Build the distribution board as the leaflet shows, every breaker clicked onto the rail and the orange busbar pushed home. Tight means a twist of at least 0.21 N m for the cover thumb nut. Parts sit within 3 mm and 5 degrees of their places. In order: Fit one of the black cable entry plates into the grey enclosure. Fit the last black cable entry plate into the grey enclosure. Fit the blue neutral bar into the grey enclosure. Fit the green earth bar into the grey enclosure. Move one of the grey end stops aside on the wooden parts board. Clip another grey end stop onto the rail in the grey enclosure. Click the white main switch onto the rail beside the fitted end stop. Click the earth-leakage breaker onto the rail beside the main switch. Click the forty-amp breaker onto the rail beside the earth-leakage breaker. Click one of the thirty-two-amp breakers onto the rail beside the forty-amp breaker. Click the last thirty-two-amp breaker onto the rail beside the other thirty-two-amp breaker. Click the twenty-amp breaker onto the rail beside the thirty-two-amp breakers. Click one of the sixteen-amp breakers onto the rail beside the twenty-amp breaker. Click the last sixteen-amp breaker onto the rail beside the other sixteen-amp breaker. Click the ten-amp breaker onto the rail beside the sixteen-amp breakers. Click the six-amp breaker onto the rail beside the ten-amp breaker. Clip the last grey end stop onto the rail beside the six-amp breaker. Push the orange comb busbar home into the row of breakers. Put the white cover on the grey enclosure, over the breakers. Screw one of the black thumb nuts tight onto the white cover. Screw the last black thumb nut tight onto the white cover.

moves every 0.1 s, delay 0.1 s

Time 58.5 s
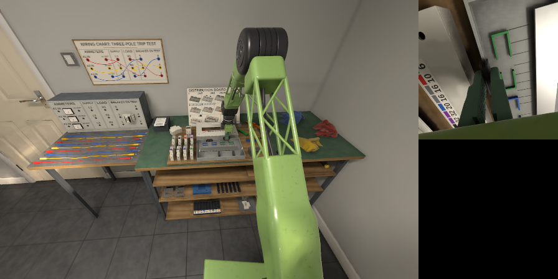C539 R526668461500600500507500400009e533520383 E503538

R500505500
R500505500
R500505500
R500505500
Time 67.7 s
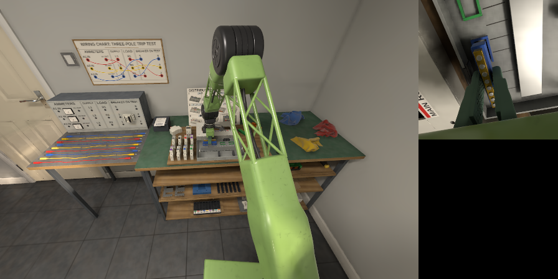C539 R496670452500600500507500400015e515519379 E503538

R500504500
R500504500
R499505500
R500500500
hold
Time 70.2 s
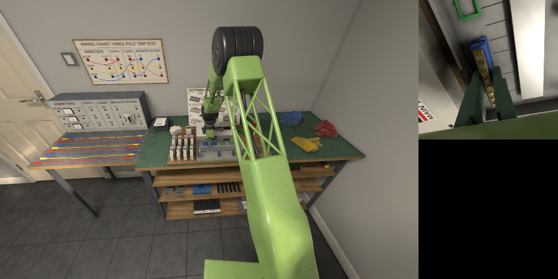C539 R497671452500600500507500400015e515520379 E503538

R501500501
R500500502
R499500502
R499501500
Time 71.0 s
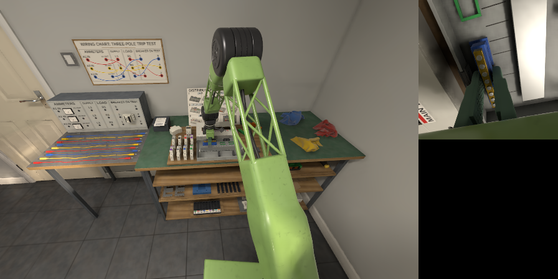C539 R496672452500600500507500400015e515520380 E503538

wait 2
R500501500
R500503500
R500505500
R500507500
R500510500
R500512500
hold
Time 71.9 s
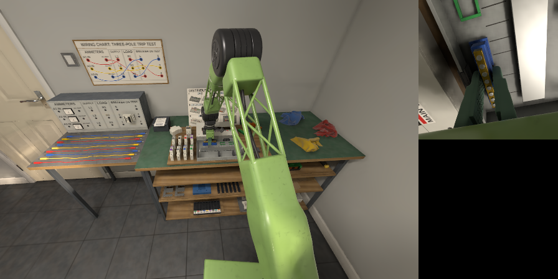C539 R496672453500600500507500400015e514520380 E503538

hold
R500507499
R500503499
R500500499
R500498500
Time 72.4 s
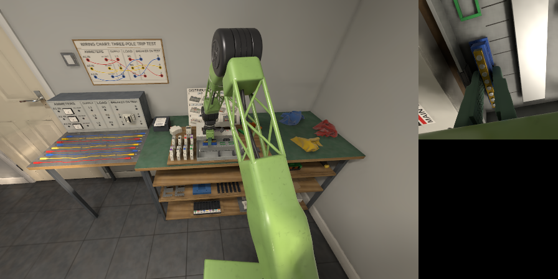C539 R496672452500600500507500400015e514520380 E503538

hold
hold
R500500500
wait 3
R500500500500500500540
R500500500500500500540
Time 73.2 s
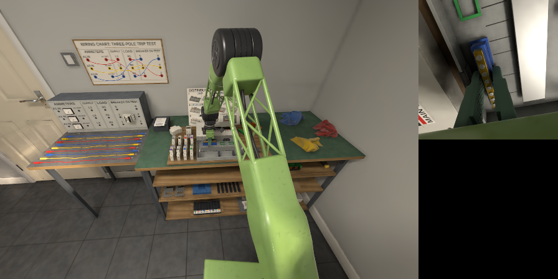C539 R496672452500600500507500400015e514520380 E503538

R500500500500500500540
R500500500500500500540
R500501502500500500540
R499502505500500500538
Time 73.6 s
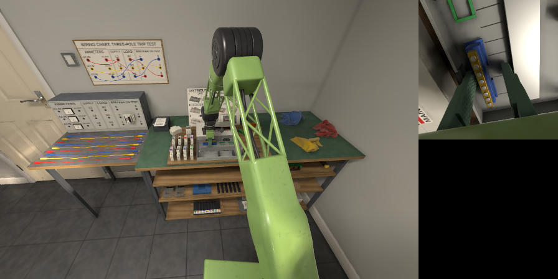C539 R497672451500600499507499400046e515520380 E503538

hold
hold
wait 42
R499499503
R499491503
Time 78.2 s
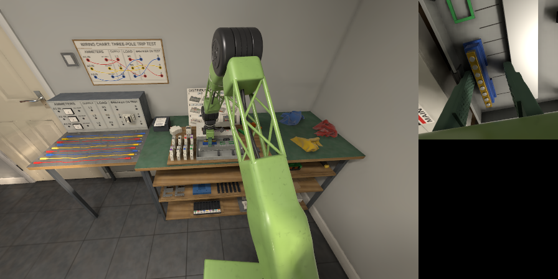C539 R497671452500600499506499400047e515520380 E503538

R499480503501500500500
R500466501
R504458502499498501500
R513462508495495505500
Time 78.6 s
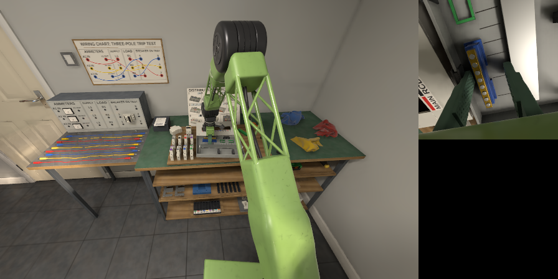C539 R497664452499600501506501400046e516516376 E503538

R525468514492492509500
R536476519491489512500
R542481521490488515500
R544487523489487517500
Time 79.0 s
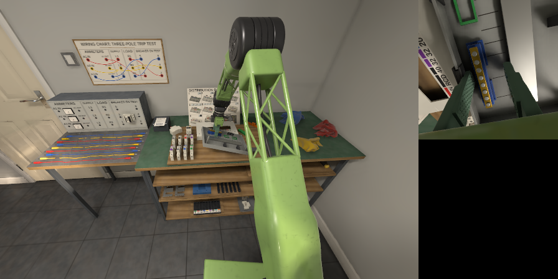C539 R507653458484598490517493402046e527514377 E503538

R545490525489487518500
R544493525491487519500
R544496523492489521500
R543501523492490521500
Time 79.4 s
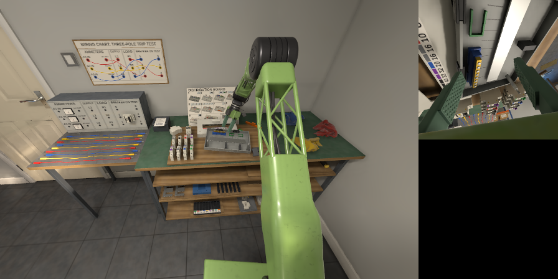C539 R528649469459586470539486409078e550530392 E503538

R543502523492490521500
R543504523493491521500
R543507523494492521500
R541510521494493521500
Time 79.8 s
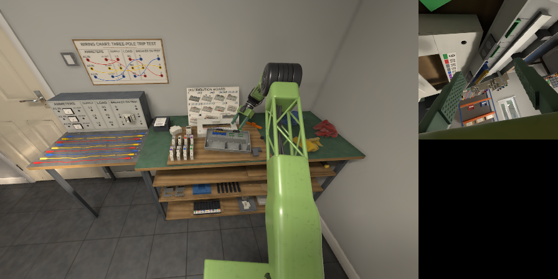C539 R547650479441567455554492416078e568554406 E503538

R536514519495494519500
R527518514497496514500
R517517508498498509500
R508514503
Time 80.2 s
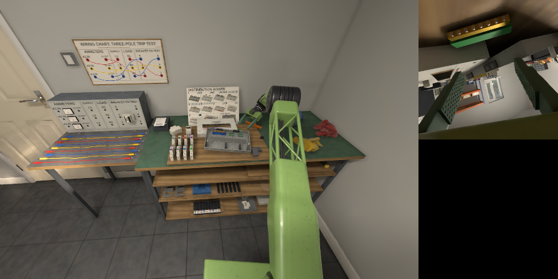C539 R558656485432553449560499420078e578573414 E503538

R502511501499500502500
R499505500
R500504501
R500502500
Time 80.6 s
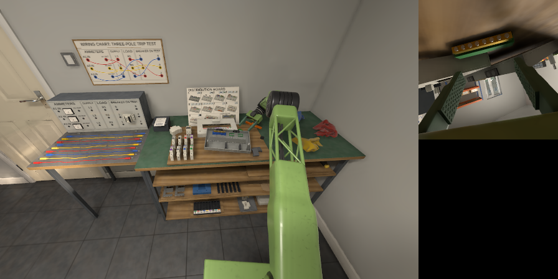C539 R559660486431550448560500420078e580579416 E503538

hold
hold
hold
R500500500500500500523
hold
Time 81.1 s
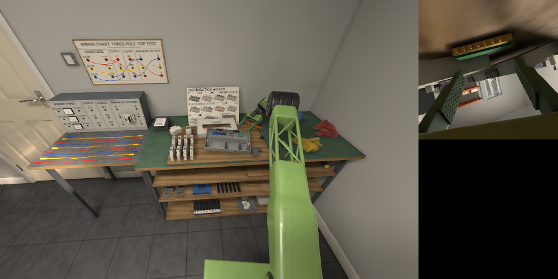C539 R559660486431550448560500420078e580580416 E503538

hold
hold
hold
hold
R500502500
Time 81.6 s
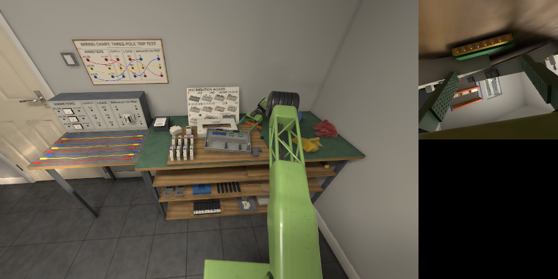C539 R559660486431550448560500420101e580580416 E503538

R500509500
R500514500
R500515500
R500513500
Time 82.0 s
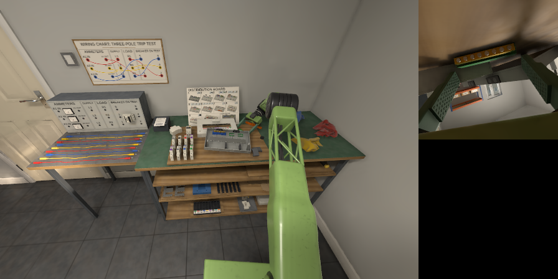C539 R559664486431550448560500420101e580582417 E503538

R500510500
R500506500
hold
R500501500
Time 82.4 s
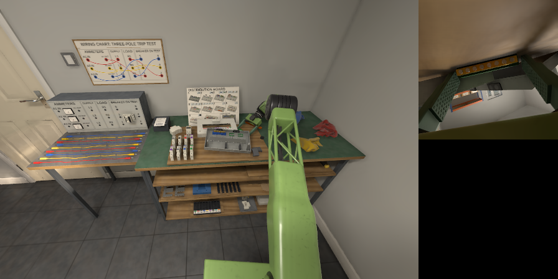C539 R559668486431550448560500420101e581584418 E503538

hold
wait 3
R500500500500500500473
hold
hold
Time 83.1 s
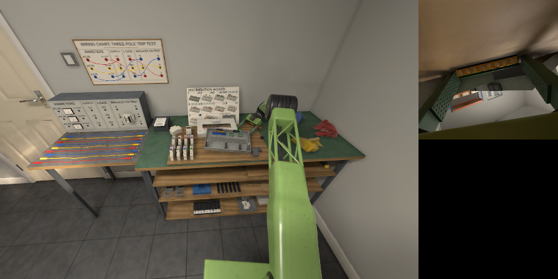C539 R559668485431550448560500420099e581584418 E503538

hold
hold
hold
R500496500
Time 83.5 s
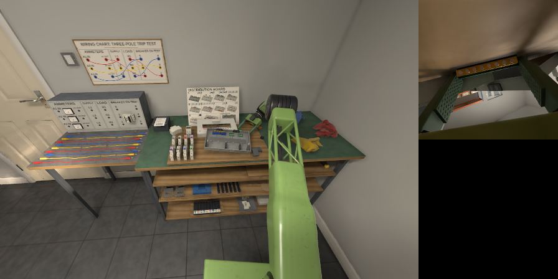C539 R559668485431550448560500420089e581584418 E503538

R500489500501500499500
R500485500503500496500
R500488499507500491500
R500492499511500485500
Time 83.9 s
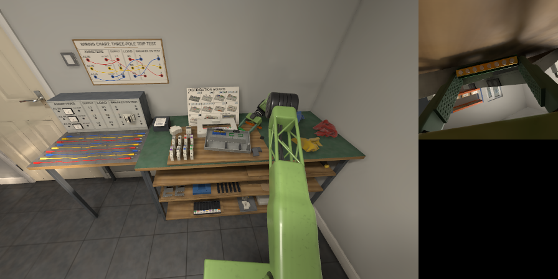C539 R559664485433554450560500420089e579576415 E503538

R500495499516500479500
R502497500518500476500
R502497500519500475500
R502498500519500475500
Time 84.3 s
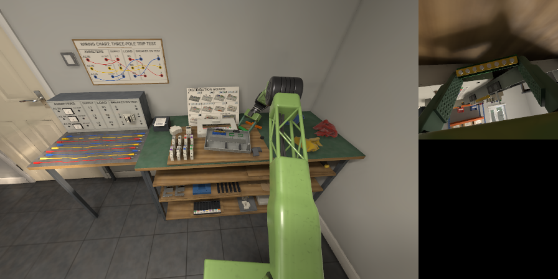C539 R559662485450579463560500420089e573558408 E503538

R502498500519500475500
R502498501518501475500
R503498501518501475500
R504498501518500476500
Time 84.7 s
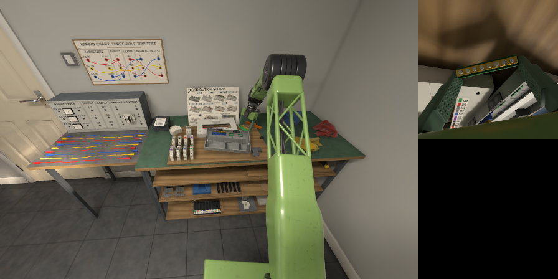C539 R560662486483598487560500420089e560537397 E503538

R503498501517500478500
R502499501515500480500
R501498501513500483500
R501499501511500485500
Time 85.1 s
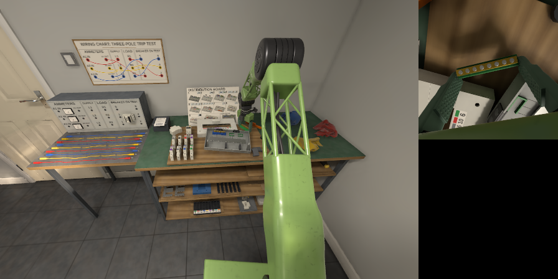C539 R562661486515598512560500420089e549526389 E503538

R502501501510500486500
R501502500509500488500
R500504500507500491500
R500507500505501494500
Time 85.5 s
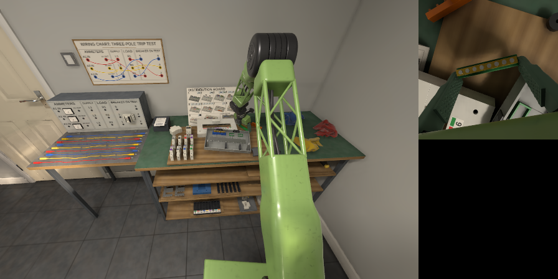C539 R563661486536589528561500421089e542523387 E503538

R499509500503501497500
R499511499
R498510499
R498510499
